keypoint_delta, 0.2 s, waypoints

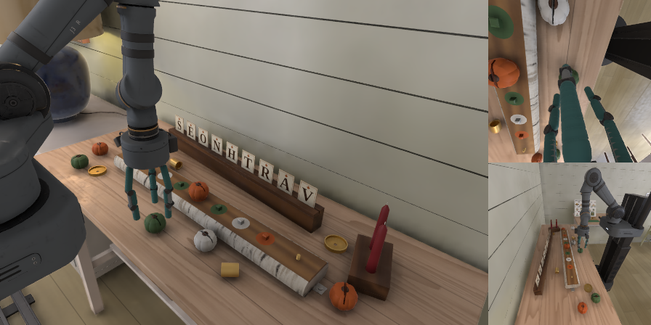R -209 503 653, -1 100 0, 15 0 -99, 70. Base. Camera 570, 1 49 87, 100 -3 0

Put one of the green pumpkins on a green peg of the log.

R500526500
